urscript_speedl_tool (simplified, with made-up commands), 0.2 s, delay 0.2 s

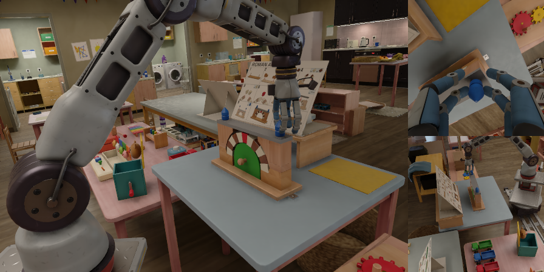R 233 252 790, 1 100 0, 1 0 -100, 38, tips 19 -27 147, 18 27 147, -18 20 145, -18 -20 145. Base. Camera 472, -3 31 95, 100 9 0

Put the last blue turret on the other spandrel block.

speedl(in_tool([0.000, 0.000, 0.000, 0.00, 0.00, 0.00]), a=5)
rq_move(147)
set_thumb([0.000, 0.000, 0.000])
set_index([0.000, 0.000, 0.000])
set_middle([0.000, 0.028, 0.006])
set_ring([0.000, -0.027, 0.006])
set_base([0.000, 0.000, 0.00])
